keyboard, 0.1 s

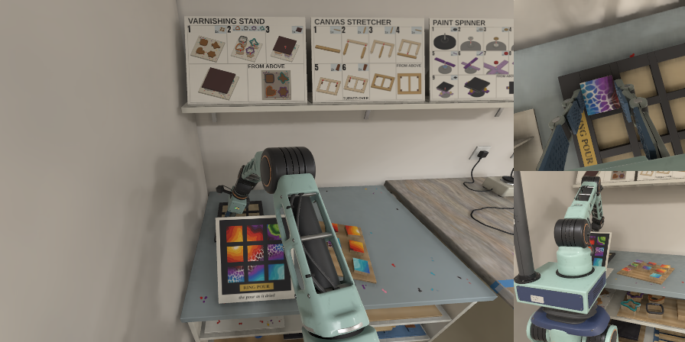R -137 659 628, -37 93 3, -6 -6 100, 51. Base. Camera 1586, 0 52 85, 100 0 0

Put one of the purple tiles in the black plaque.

> a1 f2 w1 k1 l1 x9
